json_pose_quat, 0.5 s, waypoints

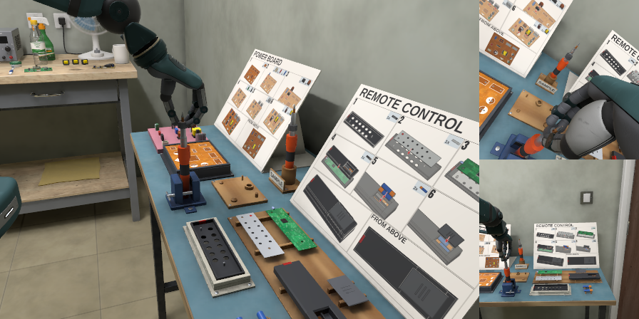R 510 180 194, -7 10 -99, 98 18 -5, 11, tips 15 33 124, 24 58 125, 6 61 125. Base. Camera 614 -568 431, 2 92 -40, 100 -1 2
{"arm": {"position": [0.510, 0.180, 0.194], "rotation": [0.057, -0.639, -0.766, -0.017], "gripper": 0.011, "thumb": [0.015, 0.033, 0.124], "index": [0.024, 0.058, 0.125], "middle": [0.006, 0.061, 0.125]}, "base": [0.000, 0.000, 0.000]}

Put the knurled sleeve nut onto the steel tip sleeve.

{"arm": {"position": [0.510, 0.180, 0.193], "rotation": [0.049, -0.639, -0.767, -0.027], "gripper": 0.000, "thumb": [0.016, 0.046, 0.120], "index": [0.023, 0.053, 0.123], "middle": [0.006, 0.054, 0.122]}}
